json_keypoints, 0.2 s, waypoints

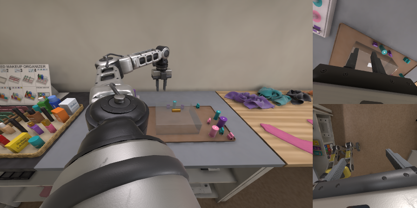R 281 -412 1223, 0 0 -100, 0 -100 0, 110. L 289 641 967, -1 0 -100, 100 -6 -1, 35. Base. Head 71 36. Camera 68 83 1274, 26 77 -58, 95 -32 0
{"right": {"points": [280.9, -412.3, 1343.3, 280.9, -347.3, 1223.3, 281.0, -477.3, 1223.3]}, "left": {"points": [289.7, 640.7, 1087.2, 316.1, 639.3, 967.0, 261.7, 642.8, 967.4]}, "base": [0.0, 0.0, 0.000], "head": [1.243, 0.621]}

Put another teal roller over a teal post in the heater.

{"right": {"points": [280.8, -412.3, 1343.3, 280.8, -347.3, 1223.4, 280.9, -477.3, 1223.3]}, "left": {"points": [379.5, 611.5, 1024.0, 405.8, 604.0, 903.9, 353.1, 620.3, 904.0]}, "base": [0.5, -0.1, -0.001]}
